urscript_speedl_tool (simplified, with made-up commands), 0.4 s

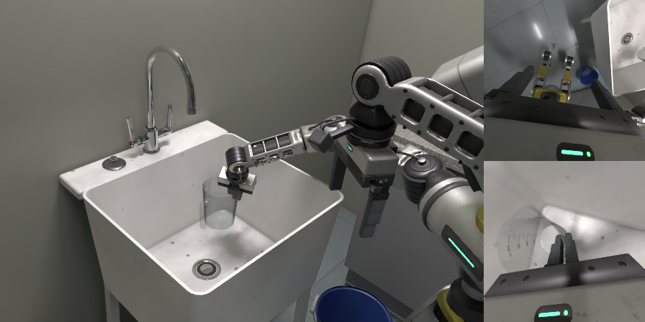R 46 875 1190, 6 91 41, 96 7 -28, 6. L 203 429 576, 0 100 0, -22 0 98, 110. Camera 1604, 4 53 85, 100 -7 0

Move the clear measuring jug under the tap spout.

right: speedl(in_tool([0.027, 0.043, -0.185, 0.30, -0.05, -0.64]), a=5)
right: rq_move(255)
left: speedl(in_tool([0.000, 0.000, 0.000, 0.00, 0.00, 0.00]), a=5)
left: rq_move(0)
